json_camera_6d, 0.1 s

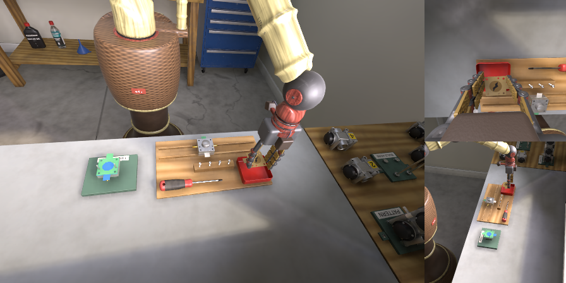R 153 65 630, -14 62 77, -97 8 -24, 56. Camera 601, 13 -62 -77
{"arm": {"position": [0.153, 0.065, 0.630], "rotation": [0.209, 0.781, -0.589, -0.967, 0.077, -0.241], "gripper": 0.056}}

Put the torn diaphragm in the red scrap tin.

{"arm": {"position": [0.155, 0.079, 0.646], "rotation": [0.175, 0.780, -0.601, -0.976, 0.059, -0.208], "gripper": 0.052}}
